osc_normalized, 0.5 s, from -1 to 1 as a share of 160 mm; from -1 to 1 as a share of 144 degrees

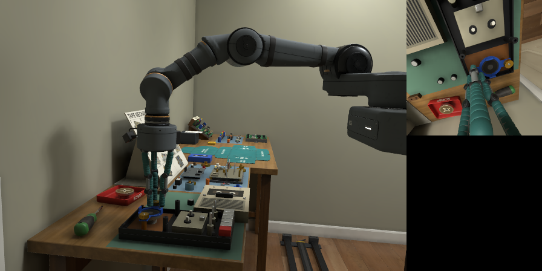R 640 18 62, 1 0 -100, -44 90 0, 20. Base. Camera 399 845 350, 14 -98 -13, -99 -15 3

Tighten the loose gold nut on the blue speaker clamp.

[0.000, 0.000, 0.000, 0.000, 0.000, -0.003, 0.50, 0.000, 0.000, 0.000]
